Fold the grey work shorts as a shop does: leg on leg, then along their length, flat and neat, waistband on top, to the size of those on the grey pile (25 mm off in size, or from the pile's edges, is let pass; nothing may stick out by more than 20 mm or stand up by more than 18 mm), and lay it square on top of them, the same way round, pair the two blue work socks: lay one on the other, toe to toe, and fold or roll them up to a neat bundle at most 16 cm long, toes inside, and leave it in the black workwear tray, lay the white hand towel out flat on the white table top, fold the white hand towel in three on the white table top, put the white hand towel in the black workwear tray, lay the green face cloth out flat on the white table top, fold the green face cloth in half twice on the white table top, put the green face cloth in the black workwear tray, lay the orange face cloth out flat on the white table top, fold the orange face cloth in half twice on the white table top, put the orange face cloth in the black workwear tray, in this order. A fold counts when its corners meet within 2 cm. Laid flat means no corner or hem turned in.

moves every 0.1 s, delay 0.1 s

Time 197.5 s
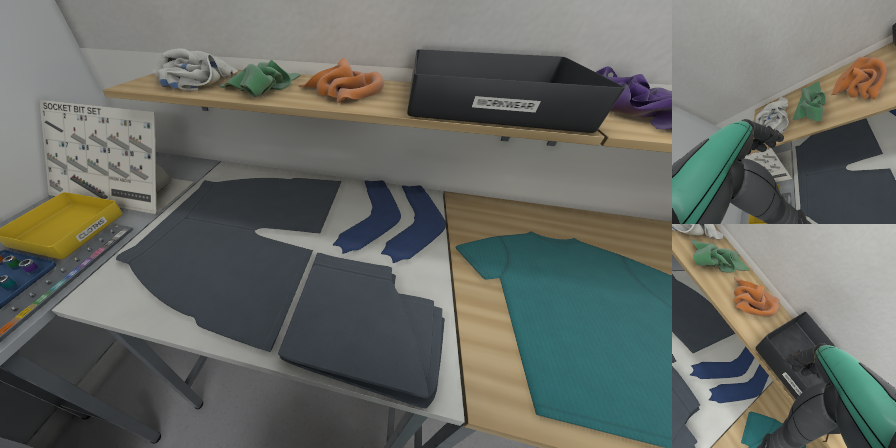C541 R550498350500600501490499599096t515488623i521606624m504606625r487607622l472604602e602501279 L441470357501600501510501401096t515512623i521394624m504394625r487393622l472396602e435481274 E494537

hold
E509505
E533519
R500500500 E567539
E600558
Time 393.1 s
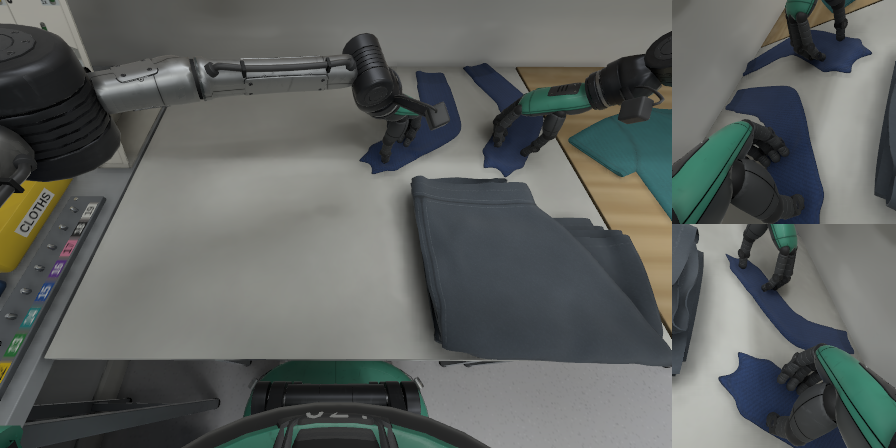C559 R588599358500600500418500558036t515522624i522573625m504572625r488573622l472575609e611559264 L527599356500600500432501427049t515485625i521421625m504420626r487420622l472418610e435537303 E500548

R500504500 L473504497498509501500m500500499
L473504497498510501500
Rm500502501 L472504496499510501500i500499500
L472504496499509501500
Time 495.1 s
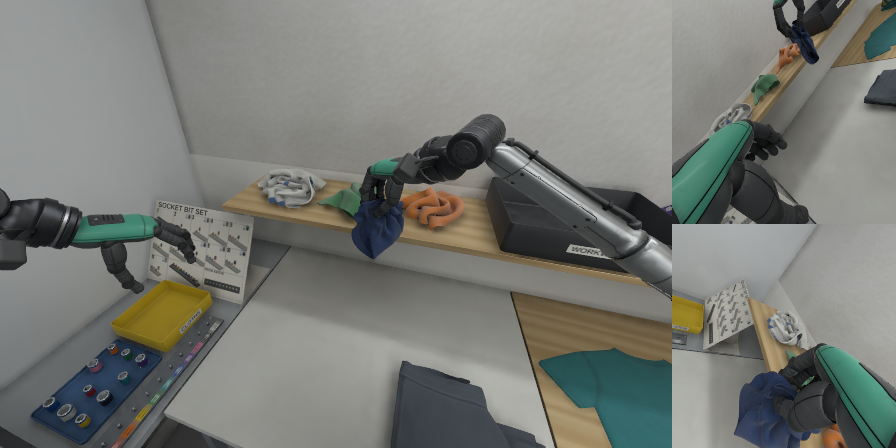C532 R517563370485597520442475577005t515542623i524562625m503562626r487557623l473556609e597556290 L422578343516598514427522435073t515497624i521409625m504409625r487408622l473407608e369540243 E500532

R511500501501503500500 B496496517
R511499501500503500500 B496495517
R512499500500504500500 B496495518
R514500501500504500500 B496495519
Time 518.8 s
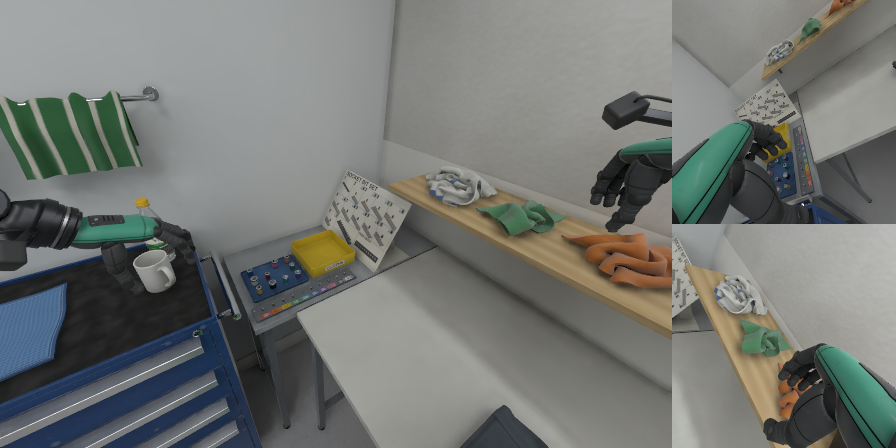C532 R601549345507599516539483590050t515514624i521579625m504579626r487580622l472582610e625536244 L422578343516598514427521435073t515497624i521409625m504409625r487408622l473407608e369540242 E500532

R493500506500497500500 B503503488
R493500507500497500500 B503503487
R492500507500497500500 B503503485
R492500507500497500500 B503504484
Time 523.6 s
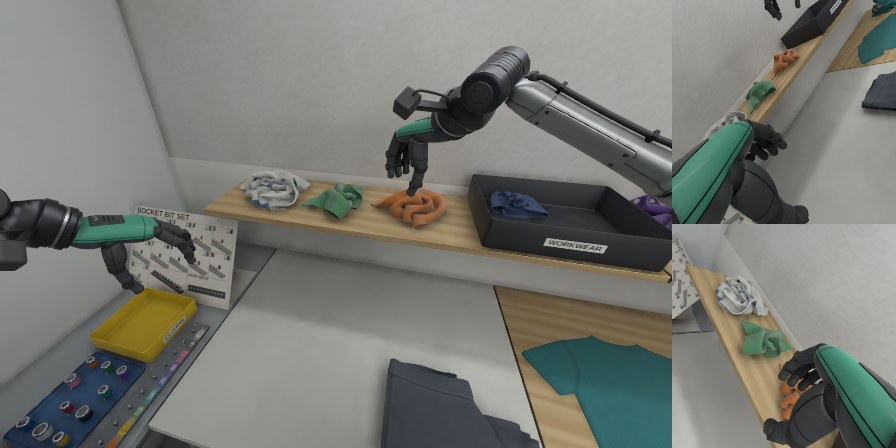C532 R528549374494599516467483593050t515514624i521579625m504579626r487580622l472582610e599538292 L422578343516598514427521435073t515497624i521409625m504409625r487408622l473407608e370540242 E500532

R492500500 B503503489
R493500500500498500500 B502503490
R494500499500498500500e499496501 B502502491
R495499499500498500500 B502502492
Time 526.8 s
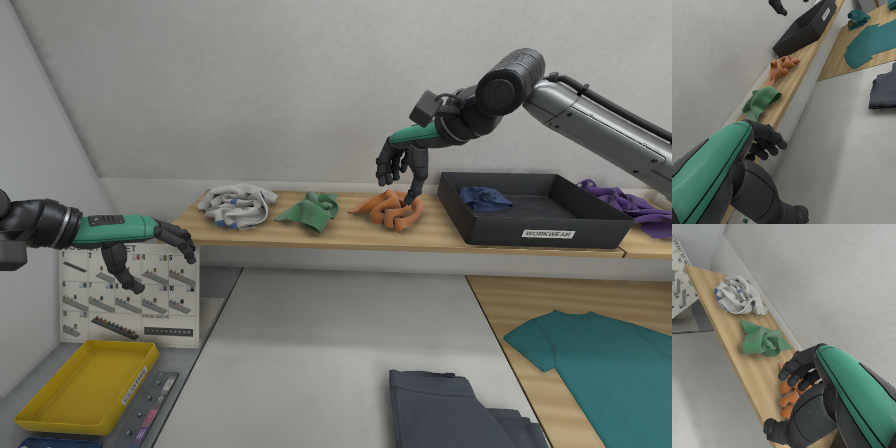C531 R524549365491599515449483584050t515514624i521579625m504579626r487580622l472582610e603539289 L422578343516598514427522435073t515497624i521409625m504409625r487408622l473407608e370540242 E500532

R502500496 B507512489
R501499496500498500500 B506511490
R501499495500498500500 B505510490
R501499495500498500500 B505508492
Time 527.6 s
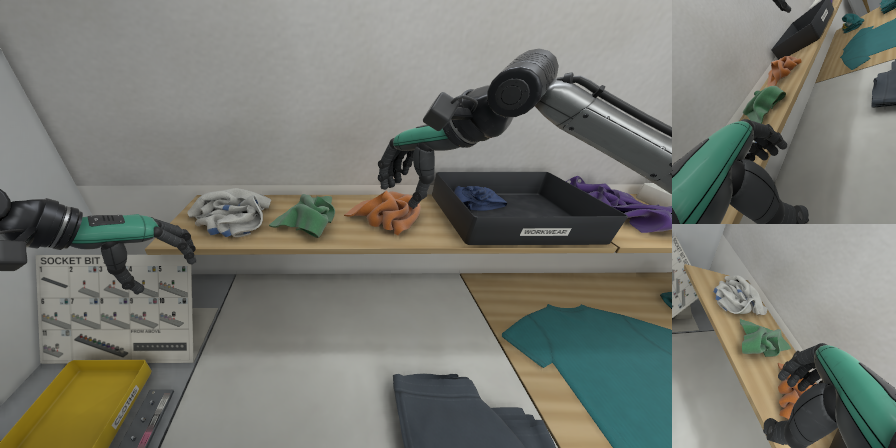C531 R525549362491599515444483581050t515514624i521579625m504579626r487580622l472582610e604540287 L422578343516598514427521435073t515497624i521409625m504409625r487408622l473407608e370540243 E500532

B501502498
hold
hold
hold
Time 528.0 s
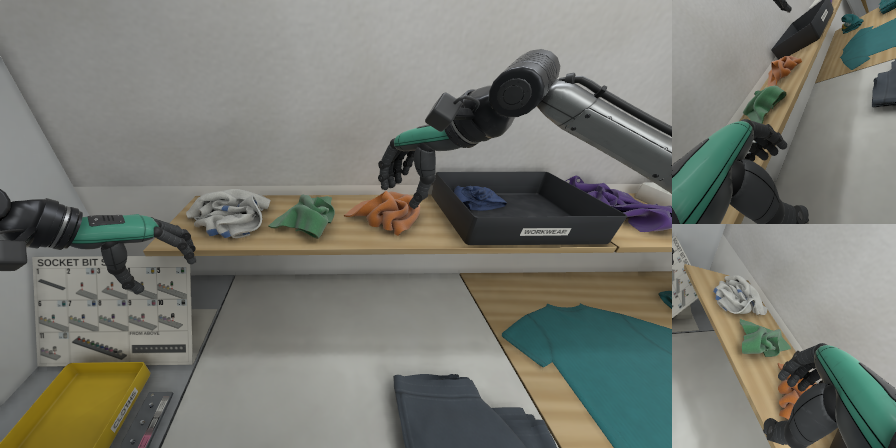C532 R525549361491599514444483581050t515514624i521579625m504579626r487580622l472582610e604540286 L422578343516598514427521435073t515497624i521409625m504409625r487408622l473407608e370540243 E500532

hold
hold
R488500505t500501500r500499500 L496490505500497500500t500498500i500501500m500501500r500501500l500501500
R476500509499499500500i500499500m500499500l500499500 L491480510500493500500t500495500i500502500r500506500l500505501
R471501511499499499500 L489477513500491500500t501482500i499509501m500505500
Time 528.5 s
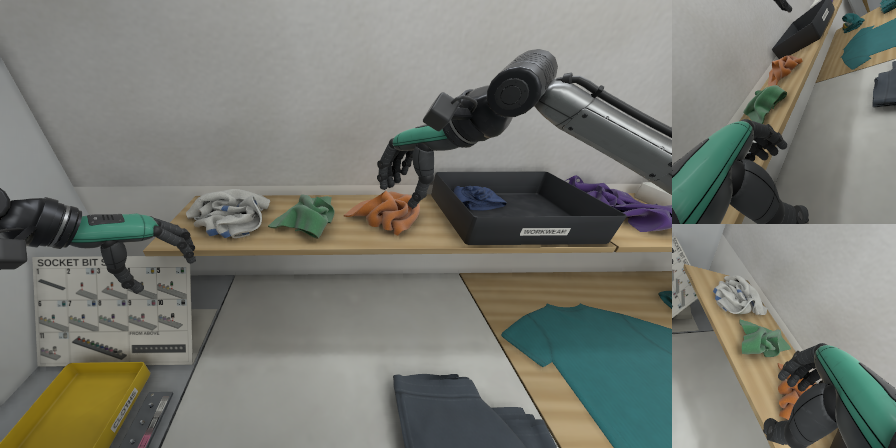C532 R523549362490599514444483581050t515514624i521579625m504579626r487580622l472582610e603540288 L422577344516598515428521434073t515497624i521409625m504409625r487408622l473408608e369540243 E500532

R471501511r500498500 L489477513500492500500t500496500i500505500r500504500l500506501
R471501510499500500500t500505500i500498500m500498500l500499500 L490477513500492500500t500497500i500504500m500505500r500504500
R472500510499499500500t500502500 L491476513500492501500t499500500i500503499m500505500r500505500l500505500
R473500510t500504500i500497500l500498500 L491477512500492501500t500498500i500504500m500505500r500505500
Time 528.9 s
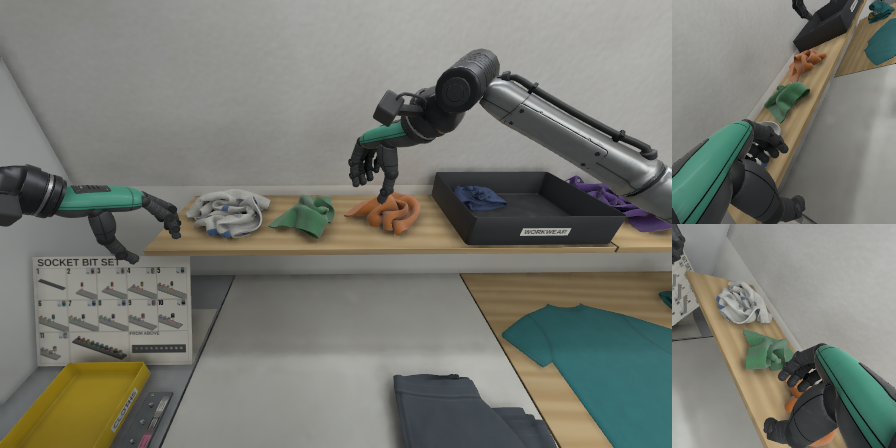C532 R511549367491599512443485581047t515516624i521578625m504578626r487578622l472581610e593539296 L417567349514598516437521425058t515488624i521415626m504414625r487414622l473414609e370541246 E500532

R473501511500500499500t500499500i500499500r500499500 L490478512500492500500t500497500i500505500m500505500r500505500l500503500
R472503514499500499500t500499500 L490484516500492500500t501497500i500502500m500501500
R471504517t500499500m500499500r500499500e472494512 L490491521499493501500t501488499i500506500m500503500r500503500l500502500
R472504519500500500500 L490494523499493501500t500499500i500502500
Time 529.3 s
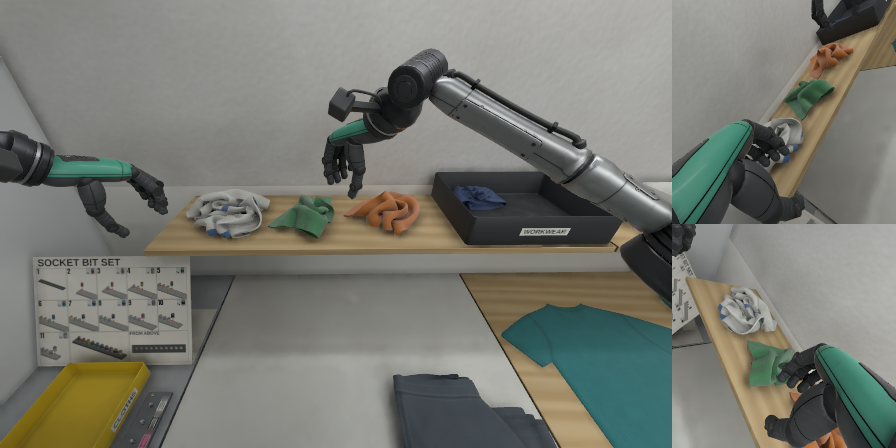C531 R499550372492599510442487580043t515518624i521576625m504576626r487577622l472579610e581537302 L413558356512598517447521418051t515485624i521420625m504419625r487421622l473418609e371543252 E500532

R473504520500500499500t500501500i500499500r500499500l500499500 L490494524500493501500t500497500i500503500r500502500l500502500
R473505520 L490495523500493501500t499503500m500503500
R472504519500500500500r500499500 L490494522500493501500i500502500m500503500r500502500l500502500
R472504518499500500500t500501500m500499500 L490494522500493501500t500498500i500502500m500501500
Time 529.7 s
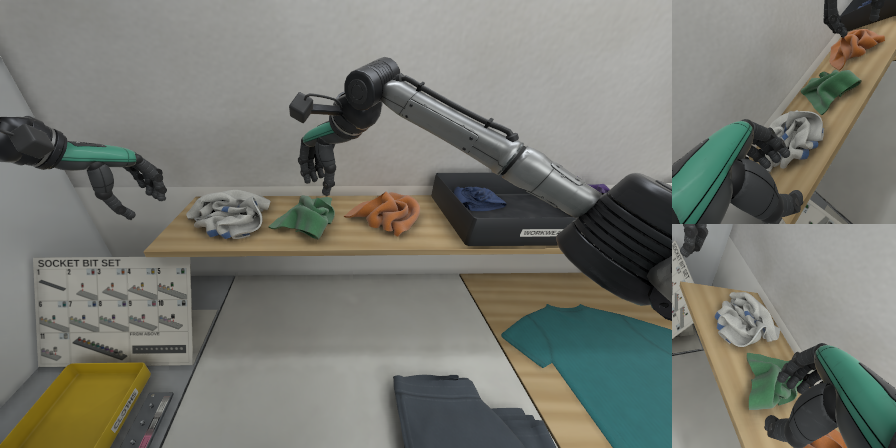C532 R487553380494599509441489580043t515518624i521575625m504576626r487576622l472578610e566535306 L408556366509598517455519413044t515481624i521423625m504422625r487423622l473420609e375545261 E500532

R472504519r500499500l500499500 L490494522499493501500t501492499i500504499m500501499r500502500l500502500
R472503520500500499500t500501500 L490494522499493501500t500499500i500501500m500501500
R474503518 L491494521500493501500t500495500i500504500m500503500
R484502511 L494496513t500504500i500499500m500502500
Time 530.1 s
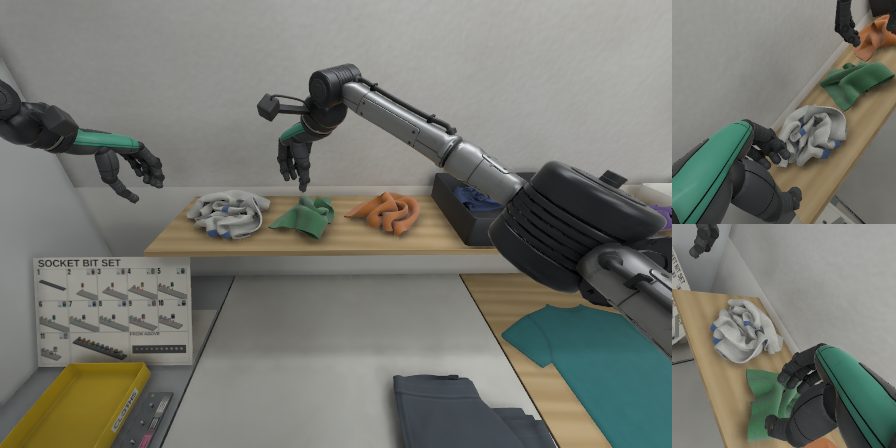C532 R474555389494600507441491580041t515519624i521575625m504575625r487575622l472577610e547532307 L403554375507599516465517408037t515477624i521427625m504424625r487425622l473422609e379545271 E500532

R495500504501501500500 Lt500503500i500499500m500501500
hold
hold
hold
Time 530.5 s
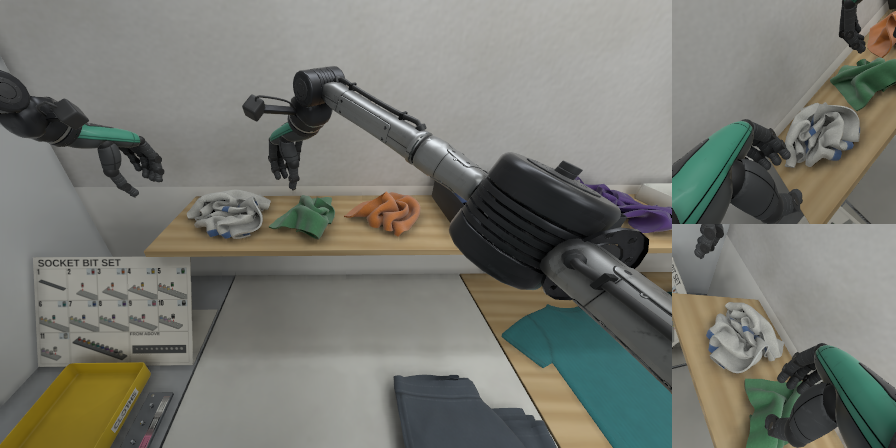C532 R470555391495600507441492581041t515519624i521575625m504575625r487575622l472577610e539531306 L402553379506599516468517407039t515480624i521426625m504426625r487425622l473423609e381545274 E500532

hold
L497507513500494500500t500502500i500498500m500499500r500499500l500499500
L495513524501487500500t500503500i500497500m500497500r500497500l500497500
L497515529502485500500
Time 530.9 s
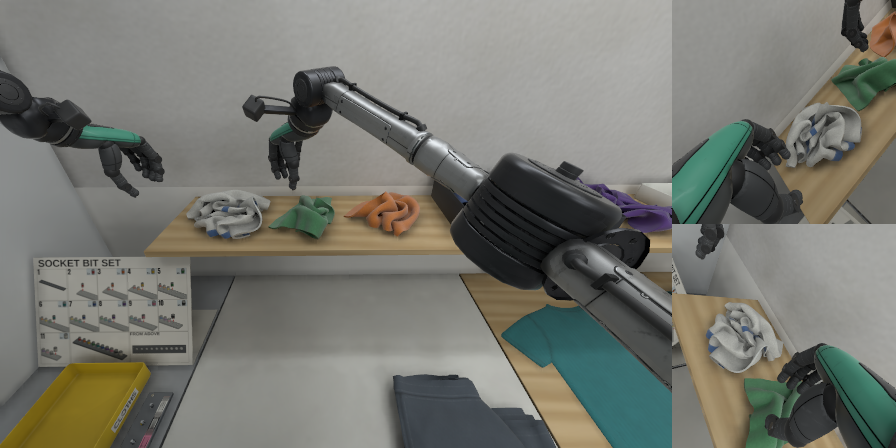C531 R470555392495600507441491581041t515519624i521575625m504575625r487575622l472577610e539531306 L401554381505599517471517406040t515481624i521425625m504425625r487425622l473423609e382545275 E500532

L497515529502485500500t500503500i500497500m500497500r500497500l500497500
L497515528502486500500m500498500
L496515528502486500500t500503500i500498500m500498500r500498500l500498500
L496516528502485500500i500498500m500498500r500498500l500498500
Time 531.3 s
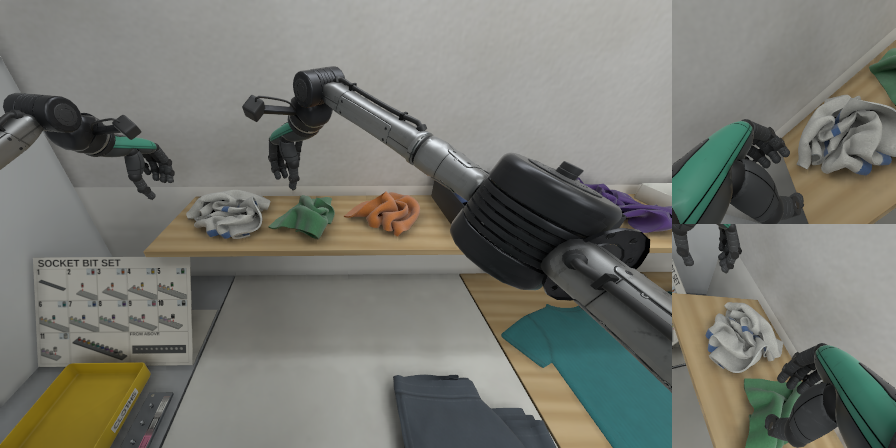C532 R470555391495600507441491581041t515519624i521575625m504575625r487575622l472577610e539531306 L399561393502598519492519402047t515484624i521422625m504422625r487421622l472419609e387547282 E500532

L496516528501485501500t500503500i500498500m500498500r500497500l500498500
L496518525501488501500i500498500
L497519521501491501500i500498500m500498500l500498500
L497521519501492500500l500499500
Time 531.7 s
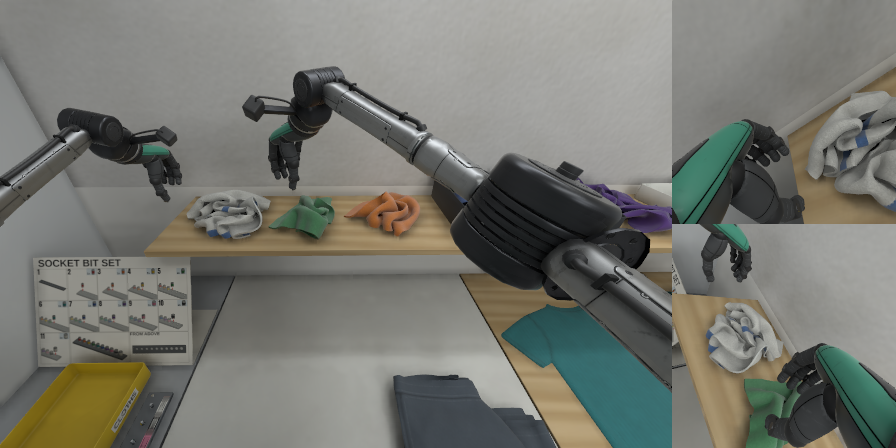C532 R470555391495600507441491581041t515519624i521575625m504575625r487575622l472577610e539531306 L397568405498598520512520403052t515487624i521420625m504420625r487419622l472417609e396547290 E500532

L497520519501492500500t500501500r500499500l500499500
L496520519501492501500i500499500m500499500
L497519518501492501500
L499512511
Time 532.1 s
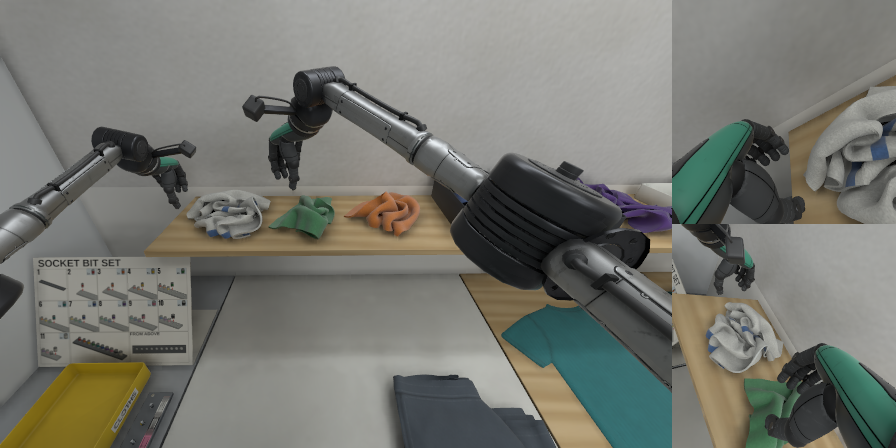C531 R470555391495600507441491581041t515519624i521575625m504575625r487575622l472577610e539531306 L396577413496598520523520405055t515488624i521418625m504418625r487418622l472416609e405547296 E500532

L500503504
hold
hold
hold
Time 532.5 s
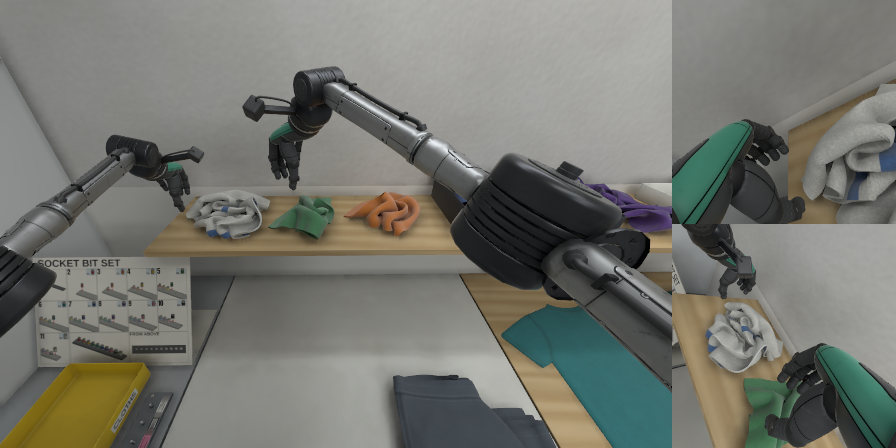C532 R470555391495600507441491581041t515519624i521575625m504575625r487575622l472577610e539531306 L395580416494598520527521406055t515488624i521418625m504418625r487418622l472415609e410546299 E500532

hold
L501505500500502500500
L502510500500505500500i500501500m500501500
L502511500500507500500
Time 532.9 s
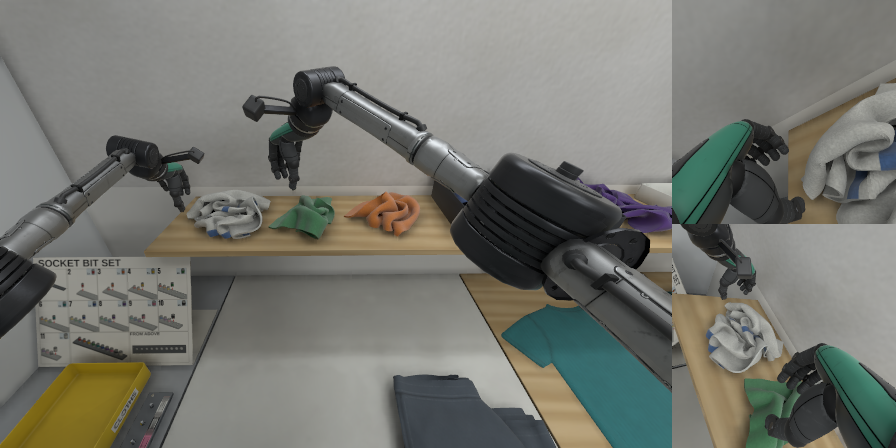C532 R470555391495600507441491581041t515519624i521575625m504575625r487575622l472577610e539531306 L395581416495598520526521406055t515488624i521418625m504418625r487418622l472415609e410547299 E500532

L501511499500507500500r500501500l500501500
L501512499500507500500
L501510499500506500500
L502506500500504500500
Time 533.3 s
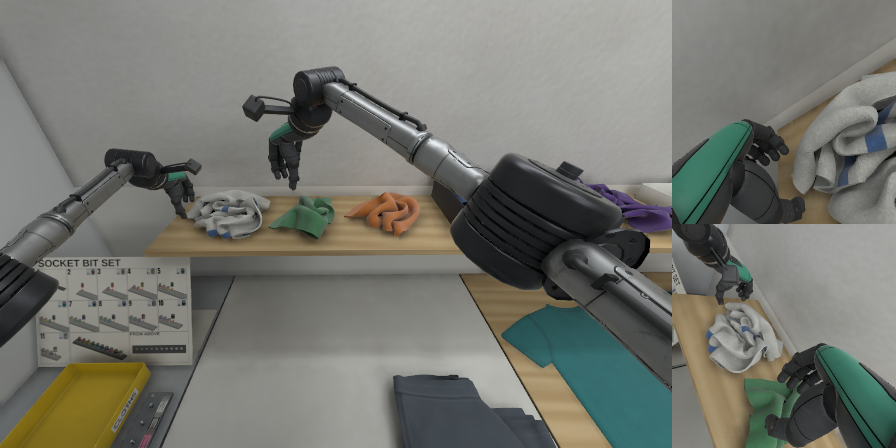C532 R470555391495600507441491581041t515519624i521575625m504575625r487575622l472577610e539531306 L396586416496598520516521403055t515488624i521419625m504419625r487418622l472416609e410549299 E500532

L501502500
hold
hold
hold
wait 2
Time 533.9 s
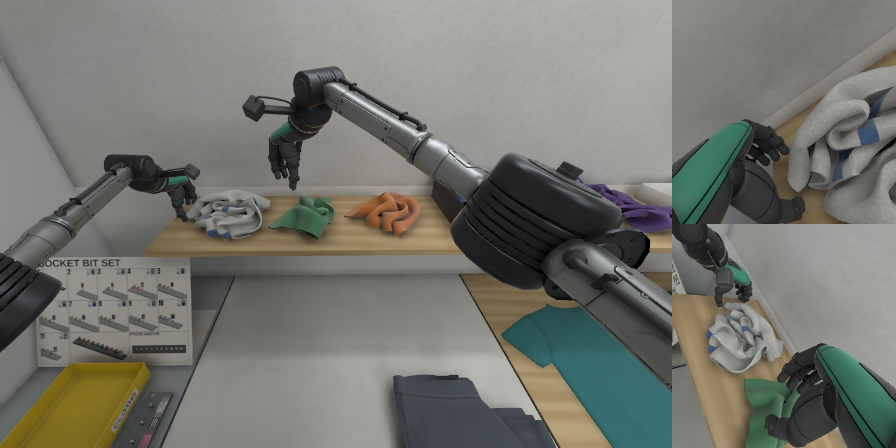C532 R470555391495600507441491581041t515519624i521575625m504575625r487575622l472577610e539531306 L396588416497598521513521403055t515488624i521419625m504419625r487418622l472416609e410550299 E500532

L500501500
hold
L500501500
L500501500
L500502500
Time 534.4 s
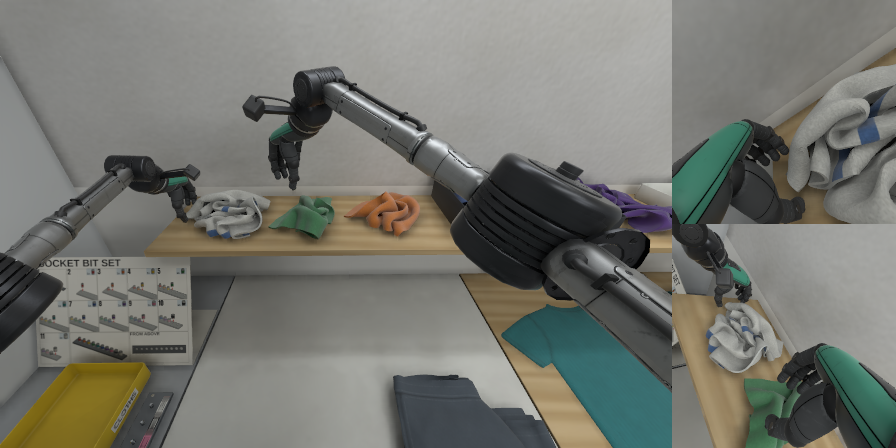C532 R470555391495600507441491581041t515519624i521575625m504575625r487575622l472577610e539531306 L396589416497598520513521403055t515488624i521419625m504419625r487418622l472416609e410550299 E500532

hold
L500501500
L500501500
hold
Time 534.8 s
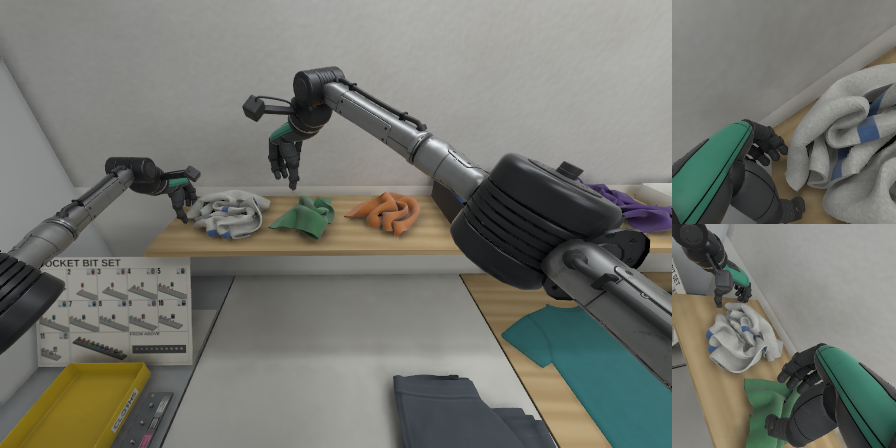C532 R470555391495600507441491581041t515519624i521575625m504575625r487575622l472577610e539531306 L396589416497598520513521403055t515488624i521419625m504419625r487418622l472416609e411550299 E500532

hold
Lt500499500m500501500r500504500l500504500
L500500500t501491500i500505500m500502500
Lt500497500i500502500r500502500l500501500
L501500500t500493500i500504500m500502500r500501500l500501500
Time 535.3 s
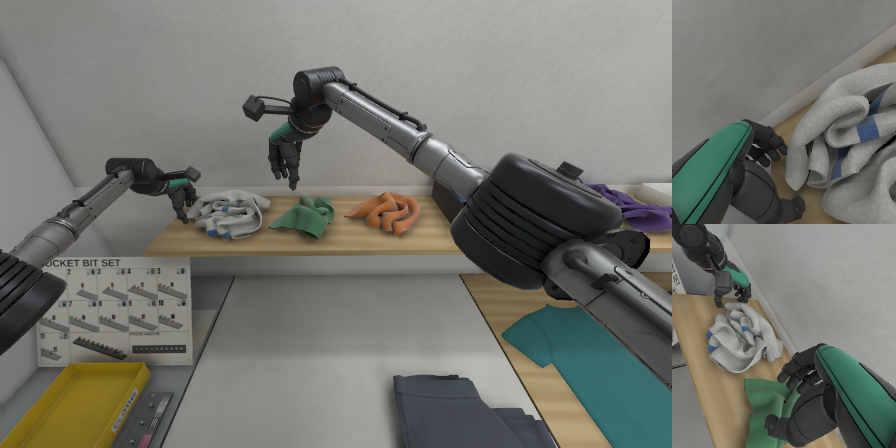C532 R470555391495600507441491581041t515519624i521575625m504575625r487575622l472577610e539531306 L396590416497598520513521403052t515486624i521420625m504419625r487421622l472420609e411550299 E500532

Lt501484497i500509499m500506499r500505500l500505500
Lt500499500i500501500m500501500r500502500l500503500
Lt501490498i500506499m500504499r500506500l500506500
Lt501483496i500511498m500507499r500506500l500505500
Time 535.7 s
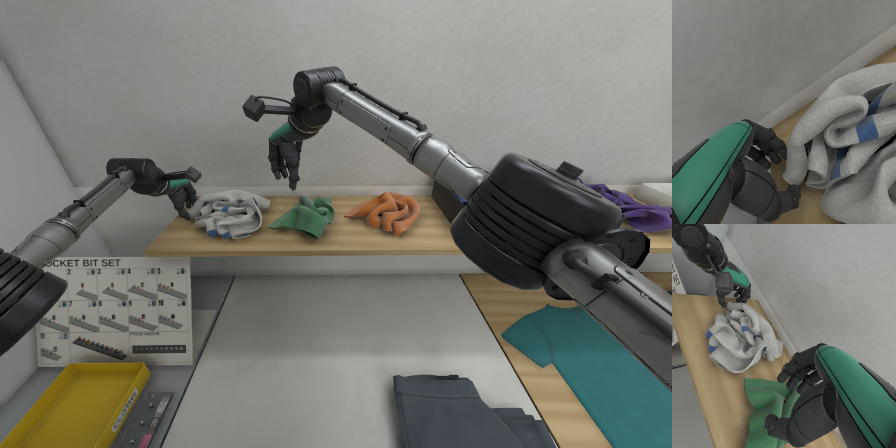C532 R470555391495600507441491581041t515519624i521575625m504575625r487575622l472577610e539531306 L396590416497598520513521403033t516474623i521427625m504424625r487425622l472423609e411550299 E500532

Lt502473492i499516497m500510498
L500500499t503473489i499516496m500510498r500504500l500504500
L500501499t502480491i499514496m500510498r500505500l500506500
Lt501487495r500506500l500506500
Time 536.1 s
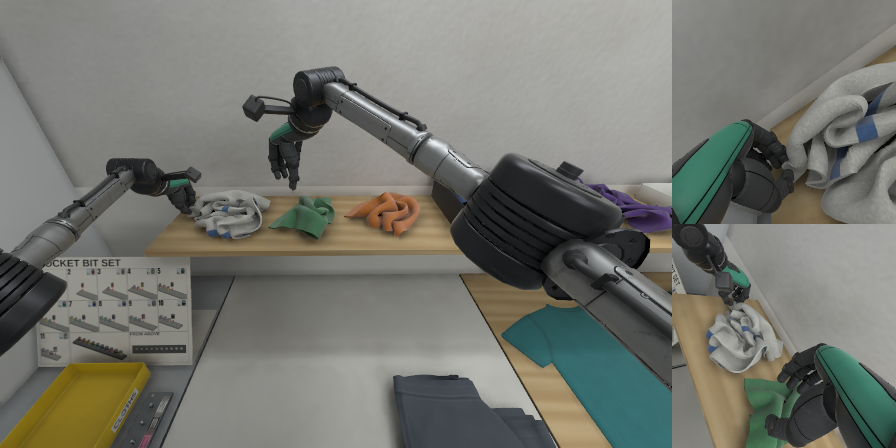C532 R470555391495600507441491581041t515519624i521575625m504575625r487575622l472577610e539531306 L396590416497598521513521403004t517455618i520439623m504433623r487431622l472428609e411550299 E500532

L500500500t501490497i500510498m500504500r500505500l501505500
Lt502487494i500513496m500504500r500505500l501504500
L500500500t502486494i500515496m500504500r500504500l500504500
Lt502484492i500517495m500505500r500504500l500504500
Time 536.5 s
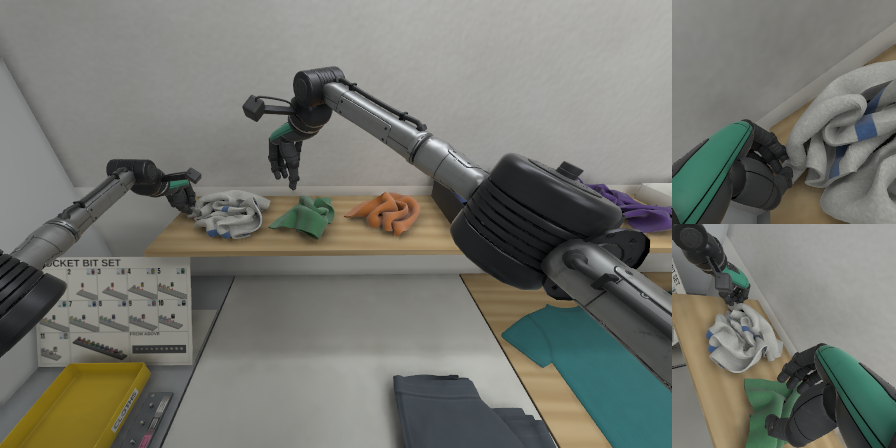C532 R470555391495600507441491581041t515519624i521575625m504575625r487575622l472577610e539531306 L396590416497598520513521403000t517453618i520438624m504440622r487437622l473435609e411550299 E500532

Lt502481490i500519494m500504499r500503500l500504500
Lt502480489i499520493m500504499r500503500l500504500
L500501500t502479488i498521492m500504499r500503500
Lt502479488r500503500l500503500
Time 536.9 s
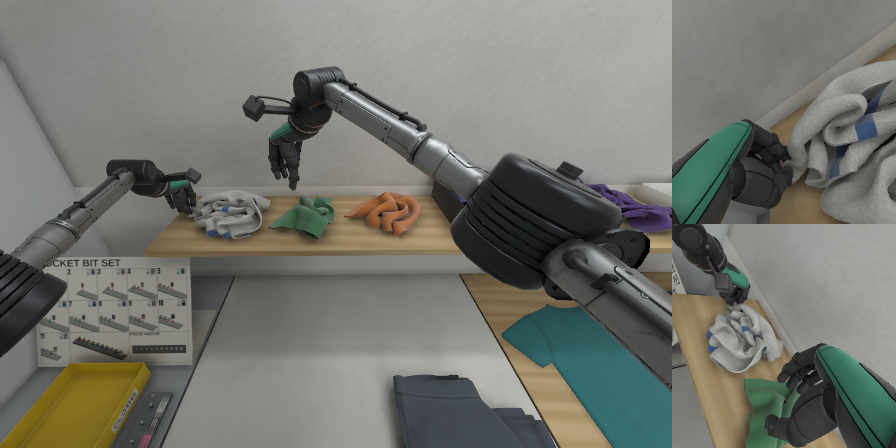C532 R470555391495600507441491581041t515519624i521575625m504575625r487575622l472577610e539531306 L396590416497598521513521403000t517452619i522439625m504445621r487441622l472440609e411550299 E500532

Lt503478488i499522492m501503500r500503500
Li500523491l500502500
Lt504477487i500524491m500503499r500502500l500502500
Lm500503499r500502500l500502500
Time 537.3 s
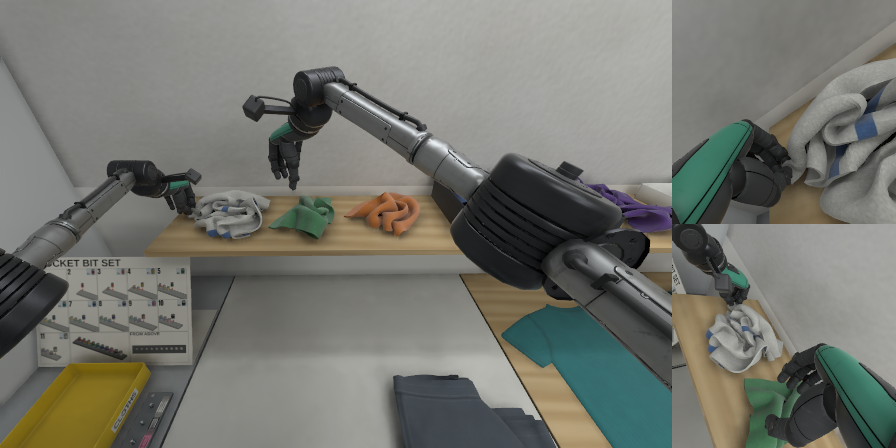C532 R470555391495600507441491581041t515519624i521575625m504575625r487575622l472577610e539531306 L396591416497598520513521403000t516452620i520438626m505448622r487445622l472443609e411550299 E500532

Li500525490
Lt505476486r500502500l500501500
Lm500502499l500501500
hold
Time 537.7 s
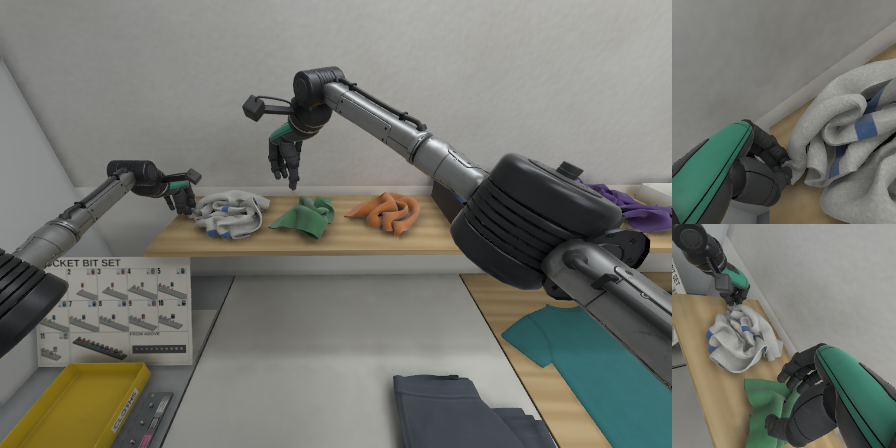C532 R470555391495600507441491581041t515519624i521575625m504575625r487575622l472577610e539531306 L396591416497598521513521403000t516451620i520438626m505450621r487447622l472445609e411550299 E500532

R501499499 L501498499i500526490
R504499496501499501500e513500503 L502492498501501500500
R507500493t500499500i500501500m500501500r500501500l500501500e522502503 L502486496501502500500t504475486m500502500l500501500
R509500491501498501500 L503482495501502500500r500501500
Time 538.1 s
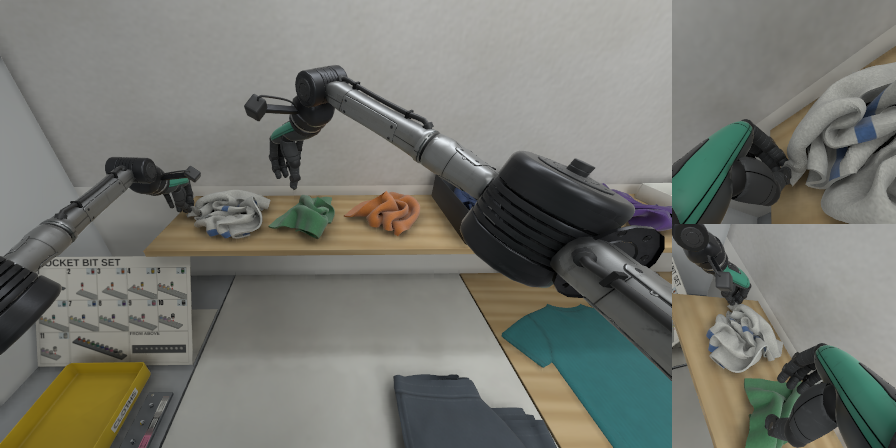C532 R471555391494600508441490580041t515519624i521575625m504575625r487575622l472577610e542530306 L397588416497598521512522403000t514451620i515438626m504451621r487448622l472446609e410550298 E500532

R509498491502498502500t500498500m500502500r500502500l500502500 L504479496502502500500
R509500491502498502500t500499500 L503482496t506474485i504528489m501503499r500502500l500501500
R509500491t500498500i500501500r500502500 L503481496501502500500
R511499489501498501500t500499500m500501500 L505476494502502500500
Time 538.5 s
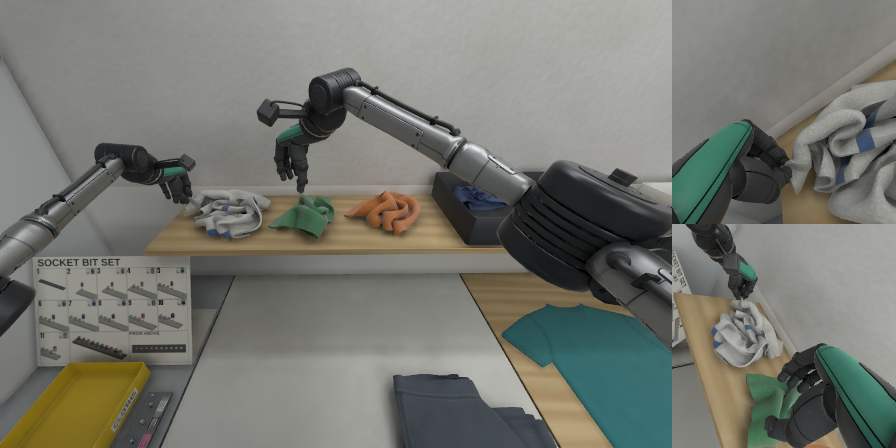C532 R475554387492599511439486578044t515518624i521576625m504576626r487577622l472579610e552533307 L398580414498597523509523403000t517451621i520438627m504451622r487449622l472447609e405550296 E500532

R513500486502497502500t500498500i500502500m500501500l500501500 L506471490502502500500t502474484l501501500
R514500483502497503500t500499500 L508469488502502500500m500502499
R514499482502497503500t500498500i500502500m500502500r500501500l500502500 L509468488502503499500
R514500483502497502500t500499500m500501500 L509468489502503499500
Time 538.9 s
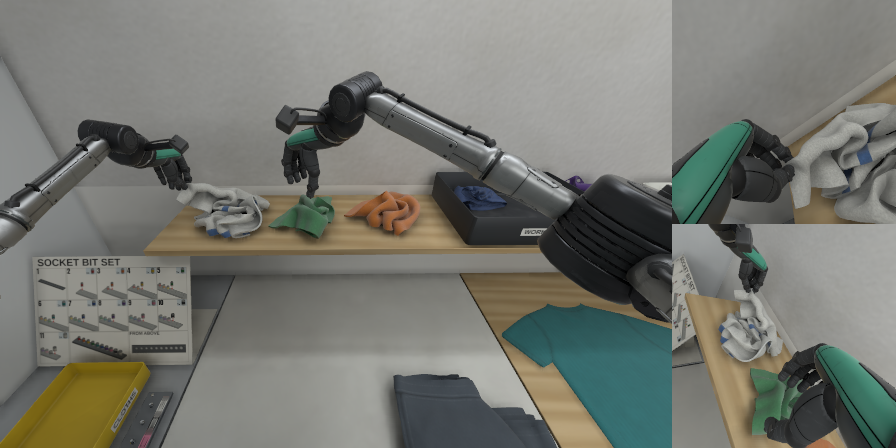C532 R480554381488598514437482575047t515516624i521578625m504577626r487578622l472580610e564536306 L401568410498596527506527404000t519451621i523438627m505454621r487450622l473448609e400549292 E500532

R514500484502497502500t500498500m500502500r500502500l501502499 L508468490502502500500
R513500485502497502500t500499500i500501500 L508469490502502500500
R513500485502497502500t500499500i500501500r500502500e524503492 L507469489502503500500e492491494
R512500485502497502500l500501500 L508471487502503500500e491492493
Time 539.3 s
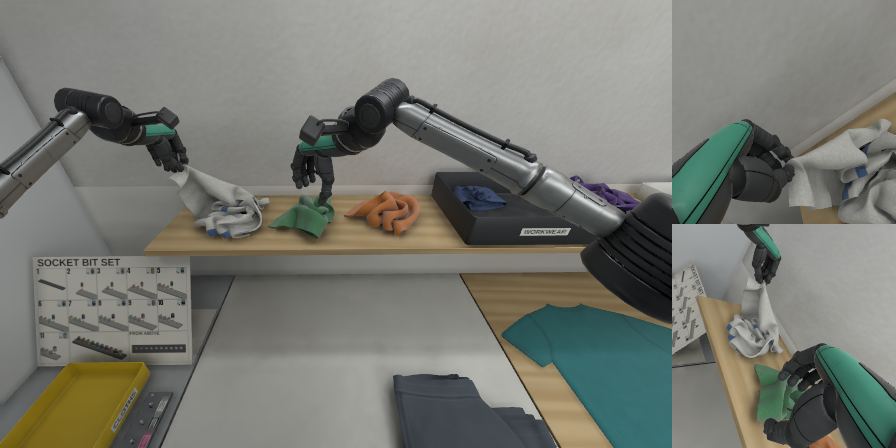C532 R486554374484597517434477572050t515514624i521579625m504579626r487580622l473582609e575540304 L404554406499595530503530405000t519451621i523438627m505454621r487450622l473448609e396547290 E500532

R512500485502497502500t500499500i500502500m500501500l500501500 L508473485502502500500e491493493
R511501486501497502500 L508475484501502500500
R511500486501497502500t500498500m500501500r500501500l500501500 L508473485502503500500
R511502486501497502500 L509475485502503499500
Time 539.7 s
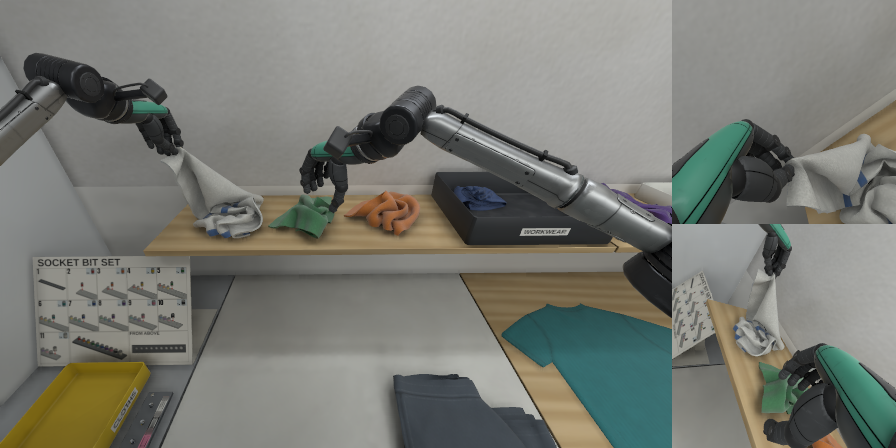C532 R491555368481596520432472568052t515514624i521581625m504580626r487581622l473583609e585541300 L408542400500594533499533406000t519450621i523438627m505454621r487450622l473448609e392544287 E500532

R510502486501497502500i500501500m500501500r500502500l500502500 L508475485501502499500
R510501486502497502500l500501500 L508475485501502500500
R511501486502497502500t500499500m500502500l500501500 L508475485502502500500
R511501486501497502500 L508474485502503500500
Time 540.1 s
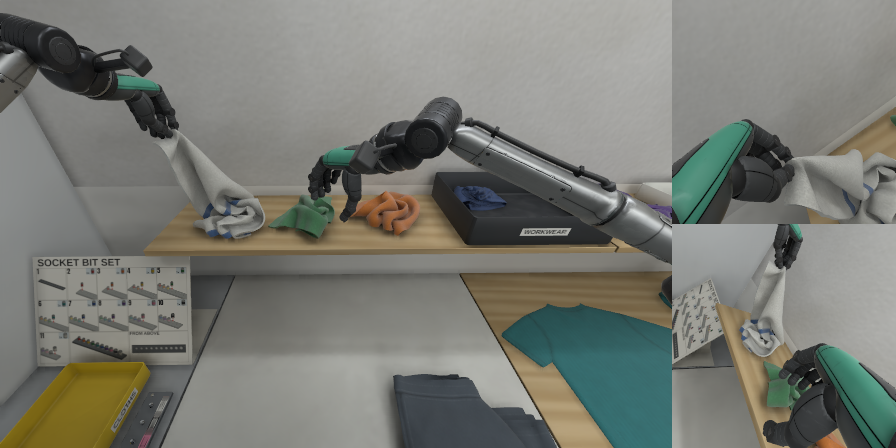C532 R495555362477595522430468564054t515512624i521581625m504581626r487582622l473584609e592544296 L412531393502593536496536407000t519450621i524438627m505454621r487450622l473448609e390541285 E500532

R510501487501497502500 L507476486
R506500492 L504485491501501500500
L502495497
hold
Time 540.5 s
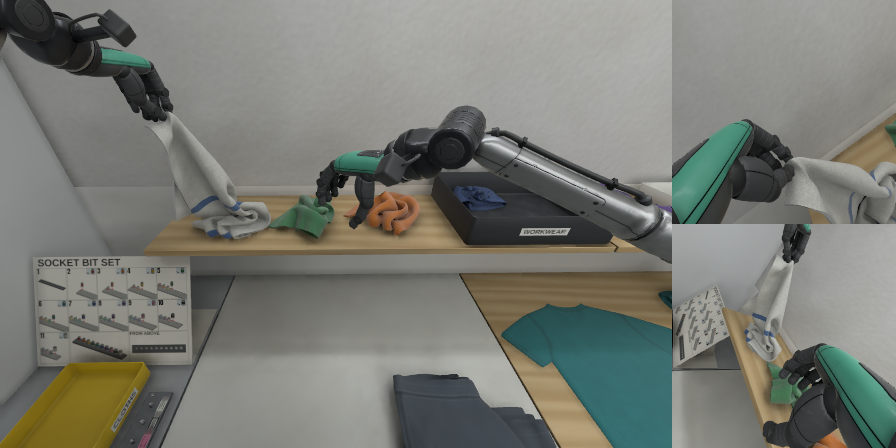C531 R499556358474594522429466561055t515512624i521581625m504582626r487582622l473585609e598546292 L414523389502593538494538408000t519450621i524438627m505454621r487450622l473448609e389539285 E500532

hold
hold
hold
R501499499
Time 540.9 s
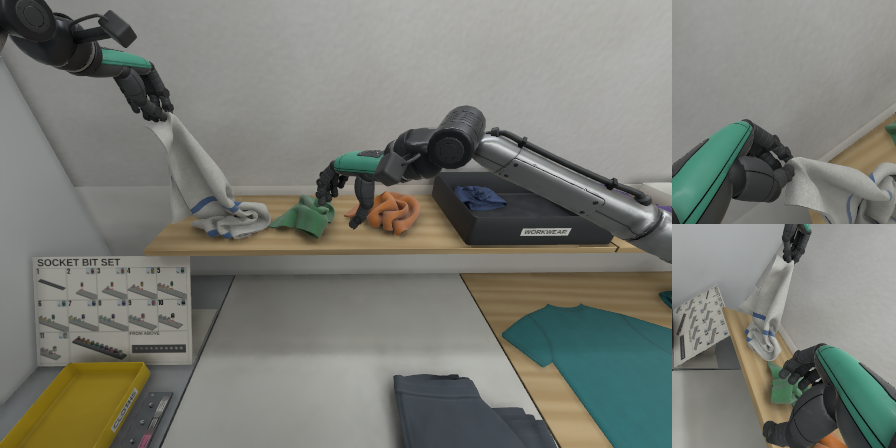C532 R499556358474594522429466561055t515512624i521581625m504582626r487582622l473585609e598546291 L414524389502593538494538408000t519450621i524438627m505454621r487450622l473448609e389539284 E500532

R501499499 L501499499
hold
hold
hold
